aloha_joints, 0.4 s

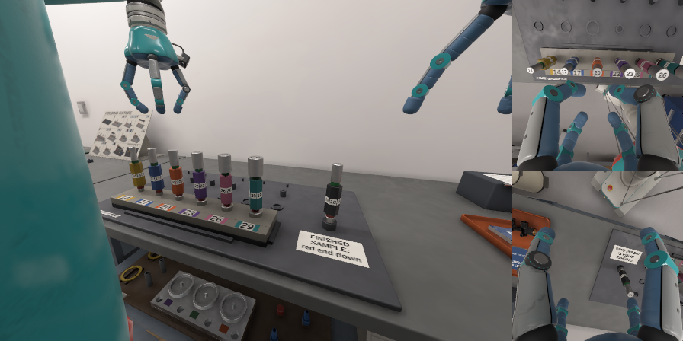R joints 105 19 -67 77 102 -98 -8, 416 45 1094, 0 0 -100, 0 100 0, 126, tips 0 -73 123, 72 0 123, 0 72 123, -72 0 123. L joints 107 130 -88 132 -66 100 11, 225 475 1098, -1 -1 -100, 97 -23 0, 43, tips 0 28 123, 29 0 122, 0 -28 123, -28 0 123. Torso joints 443. Base. Head 50 18. Camera 136 71 1081, 61 73 -30, 77 -64 0
[1.876, 2.264, -1.534, 2.301, -1.155, 1.748, 0.195, 0.34, 0.000, 0.028, 0.123, 0.029, 0.000, 0.122, 0.000, -0.028, 0.123, -0.028, 0.000, 0.123, 1.834, 0.332, -1.170, 1.348, 1.783, -1.718, -0.147, 1.00, 0.000, -0.073, 0.123, 0.072, 0.000, 0.123, 0.000, 0.072, 0.123, -0.072, 0.000, 0.123, 0.443, 0.000, 0.000, 0.000, 0.872, 0.306]

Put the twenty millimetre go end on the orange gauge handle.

[1.892, 2.261, -1.479, 2.290, -1.109, 1.804, 0.201, 0.35, 0.000, 0.028, 0.123, 0.028, 0.000, 0.122, 0.000, -0.028, 0.123, -0.029, 0.000, 0.123, 1.834, 0.332, -1.170, 1.348, 1.782, -1.718, -0.147, 1.00, 0.000, -0.073, 0.123, 0.072, 0.000, 0.123, 0.000, 0.072, 0.123, -0.072, 0.000, 0.123, 0.443, 0.000, 0.000, 0.000, 0.872, 0.306]
